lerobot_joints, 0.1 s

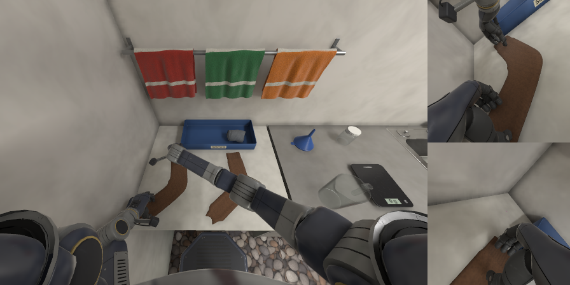R joints -33 47 -36 40 0 -50 42, 527 212 306, 4 1 -100, 91 42 4, 42, tips 15 18 124, 21 76 125, 4 75 125, -13 76 122, -28 78 109. L joints 15 -39 14 120 29 -47 -32, 271 283 304, 3 0 -100, -100 -9 -3, 48, tips 15 -15 124, 21 -78 125, 4 -78 125, -12 -79 121, -28 -81 109. Torso joints 752. Base. Head 0 52. Camera 108 2 985, 62 0 -79, 0 -100 0
{"right_j1.pos": -33.3, "right_j2.pos": 47.0, "right_j3.pos": -36.4, "right_j4.pos": 40.0, "right_j5.pos": 0.2, "right_j6.pos": -49.9, "right_j7.pos": 42.5, "right_grip.pos": 44, "right_thumb_x.pos": 15.1, "right_thumb_y.pos": 18.4, "right_thumb_z.pos": 123.8, "right_index_x.pos": 21.1, "right_index_y.pos": 75.5, "right_index_z.pos": 125.1, "right_middle_x.pos": 3.8, "right_middle_y.pos": 75.4, "right_middle_z.pos": 125.2, "right_ring_x.pos": -12.5, "right_ring_y.pos": 76.0, "right_ring_z.pos": 121.7, "right_little_x.pos": -27.5, "right_little_y.pos": 77.8, "right_little_z.pos": 109.2, "left_j1.pos": 15.4, "left_j2.pos": -39.5, "left_j3.pos": 14.2, "left_j4.pos": 120.4, "left_j5.pos": 28.6, "left_j6.pos": -47.3, "left_j7.pos": -31.6, "left_grip.pos": 50, "left_thumb_x.pos": 14.8, "left_thumb_y.pos": -15.5, "left_thumb_z.pos": 124.3, "left_index_x.pos": 20.9, "left_index_y.pos": -78.2, "left_index_z.pos": 125.4, "left_middle_x.pos": 4.0, "left_middle_y.pos": -78.1, "left_middle_z.pos": 125.5, "left_ring_x.pos": -12.3, "left_ring_y.pos": -78.7, "left_ring_z.pos": 121.5, "left_little_x.pos": -27.6, "left_little_y.pos": -80.8, "left_little_z.pos": 109.3, "t1.pos": 752.5, "forward.pos": 0.0, "left.pos": 0.0, "turn_left.pos": 0.0, "pan.pos": 0.0, "tilt.pos": 51.9}

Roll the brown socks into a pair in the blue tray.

{"right_j1.pos": -34.0, "right_j2.pos": 47.2, "right_j3.pos": -36.2, "right_j4.pos": 38.0, "right_j5.pos": 0.0, "right_j6.pos": -48.7, "right_j7.pos": 43.4, "right_grip.pos": 44, "right_thumb_x.pos": 15.3, "right_thumb_y.pos": 18.3, "right_thumb_z.pos": 123.8, "right_index_x.pos": 21.1, "right_index_y.pos": 75.6, "right_index_z.pos": 125.1, "right_middle_x.pos": 3.9, "right_middle_y.pos": 75.8, "right_middle_z.pos": 124.9, "right_ring_x.pos": -12.6, "right_ring_y.pos": 75.8, "right_ring_z.pos": 121.7, "right_little_x.pos": -27.6, "right_little_y.pos": 77.9, "right_little_z.pos": 108.7, "left_j1.pos": 15.2, "left_j2.pos": -39.1, "left_j3.pos": 14.0, "left_j4.pos": 118.8, "left_j5.pos": 28.6, "left_j6.pos": -46.0, "left_j7.pos": -32.0, "left_grip.pos": 50, "left_thumb_x.pos": 14.9, "left_thumb_y.pos": -15.3, "left_thumb_z.pos": 124.3, "left_index_x.pos": 21.1, "left_index_y.pos": -77.4, "left_index_z.pos": 125.0, "left_middle_x.pos": 4.0, "left_middle_y.pos": -78.1, "left_middle_z.pos": 125.5, "left_ring_x.pos": -12.3, "left_ring_y.pos": -78.9, "left_ring_z.pos": 121.5, "left_little_x.pos": -27.6, "left_little_y.pos": -81.0, "left_little_z.pos": 109.3, "t1.pos": 752.5, "forward.pos": 0.2, "left.pos": 0.2, "turn_left.pos": 0.0, "pan.pos": 0.1, "tilt.pos": 51.9}
